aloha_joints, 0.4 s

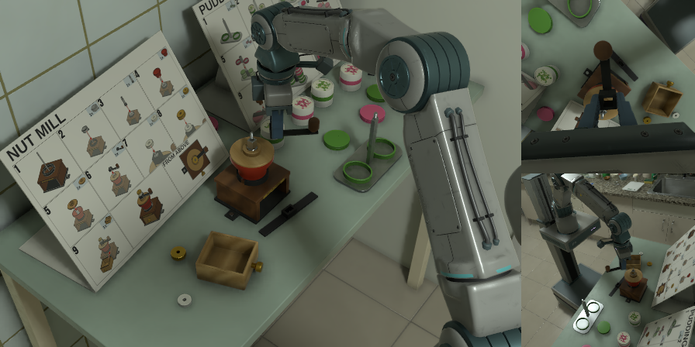R joints 26 42 18 74 -13 66 -60, 646 -162 205, 0 0 -100, -80 61 0, 25. Torso joints 545. Camera -113 550 1095, 54 -47 -70, -67 -74 -1
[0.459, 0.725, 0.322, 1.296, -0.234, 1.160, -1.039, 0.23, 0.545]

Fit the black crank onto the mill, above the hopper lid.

[0.463, 0.760, 0.390, 1.217, -0.285, 1.220, -1.307, 0.00, 0.545]
